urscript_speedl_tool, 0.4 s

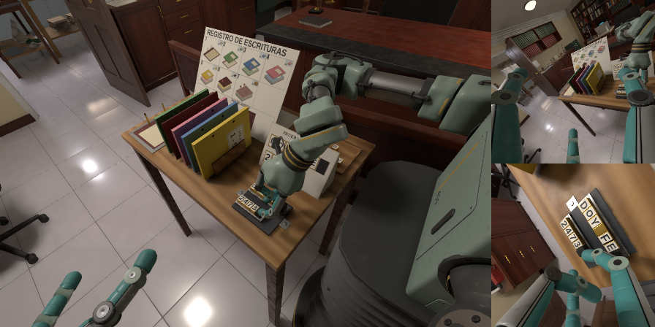R -3 483 320, -47 88 -3, 82 43 -38, 36, tips 0 29 102, 21 12 147, -21 12 147. L -206 237 97, 6 7 100, 100 3 -7, 142, tips 0 82 147, 71 -41 147, -71 -41 147. Camera 1411, -6 73 68, 100 8 0

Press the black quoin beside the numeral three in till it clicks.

speedl(in_tool([0.000, 0.000, 0.000, 0.00, 0.00, 0.00]), a=5) # right
rq_move(185) # right
set_thumb([0.000, 0.015, 0.035]) # right
set_index([0.002, 0.006, 0.014]) # right
set_middle([-0.001, -0.002, 0.015]) # right
speedl(in_tool([0.000, 0.001, 0.001, 0.00, 0.00, 0.00]), a=5) # left
rq_move(0) # left
set_thumb([0.000, 0.000, 0.000]) # left
set_index([0.000, 0.000, 0.000]) # left
set_middle([0.000, 0.000, 0.000]) # left
